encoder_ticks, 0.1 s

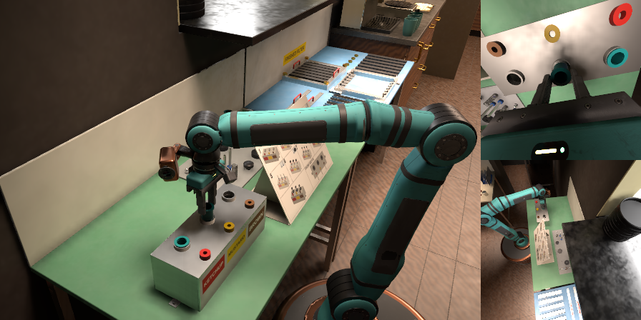R joints -28 -14 112 0 83 27, 456 206 978, 0 0 -100, -1 100 0, 37. Base. Camera -27 892 1666, 41 -73 -54, -86 -51 3
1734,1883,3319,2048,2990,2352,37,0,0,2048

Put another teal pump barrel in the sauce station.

1733,1885,3348,2048,2959,2353,0,0,0,2048
